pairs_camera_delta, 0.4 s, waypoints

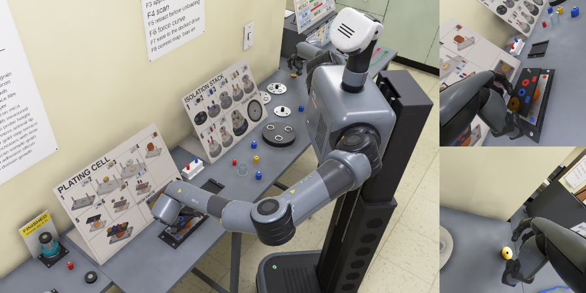R 399 -397 2147, -1 75 67, -33 -63 70, 24, tips 17 19 108, 26 74 109, 6 44 75, -13 40 67. L -158 258 1367, 0 75 66, 19 65 -74, 23, tips 17 -19 108, 26 -73 109, 6 -44 71, -13 -40 64. Base. Camera 1167, 0 -75 -67

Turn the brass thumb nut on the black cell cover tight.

R: position x=+0 y=+0 z=+1 rotation rx=+0.0 ry=+0.1 rz=+0.0 grip=-1 thumb thumb_x=+0 thumb_y=+0 thumb_z=+0 index index_x=+0 index_y=+0 index_z=+0 middle middle_x=+0 middle_y=+0 middle_z=-1 ring ring_x=+0 ring_y=+0 ring_z=-1 | L: position x=-1 y=+2 z=-1 rotation rx=+0.3 ry=-19.6 rz=-17.3 grip=-1 thumb thumb_x=+0 thumb_y=-1 thumb_z=+0 index index_x=+0 index_y=+0 index_z=+0 middle middle_x=+0 middle_y=+0 middle_z=+3 ring ring_x=+0 ring_y=+0 ring_z=+3
